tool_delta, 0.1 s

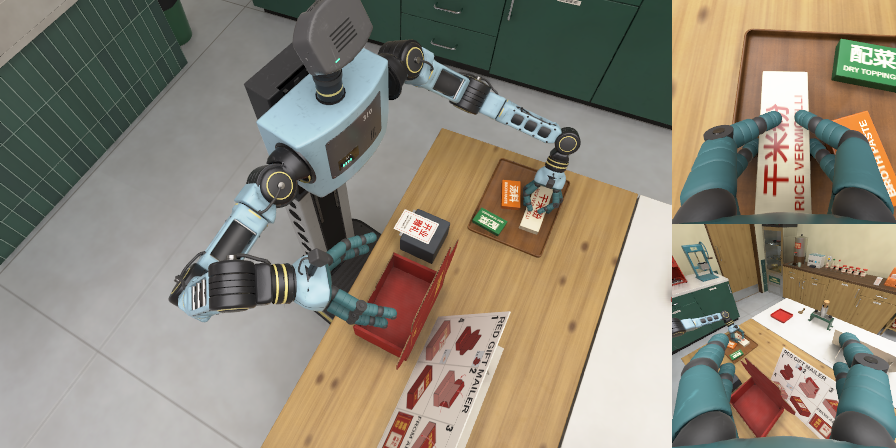R -15 683 275, 91 38 16, 19 -2 -98, 112, tips 19 -66 131, 19 66 131, -19 66 131, -19 -66 131. L 484 1279 729, -26 83 -50, -89 0 45, 12, tips 19 18 128, 19 -10 126, -19 -33 131, -19 34 131. Base. Camera 2088, -10 87 48, 99 11 0

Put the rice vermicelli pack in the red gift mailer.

R500500500500500500500 L500500500500500500529t500511503i500481505m500506500r500493500 B500500500
